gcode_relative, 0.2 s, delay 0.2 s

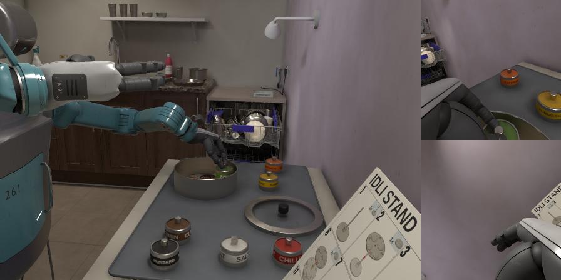R 445 -158 407, 19 98 9, 98 -18 -10, 96, tips 15 -12 123, 21 106 124, 4 106 125. L 600 326 72, 51 -23 -83, -41 -91 0, 2, tips 16 -34 124, 16 -57 125, 6 -45 63. Camera 606 -710 456, -4 96 -29, 100 5 2

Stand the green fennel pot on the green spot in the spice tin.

T2 G91 G1 X0.2 Y0.2 Z-1.3 A0.0 B0.0 C0.0 S5.7
T2 M100 (thumb) -0.5 8.3 1.9
T2 M100 (index) -0.8 -8.6 2.2
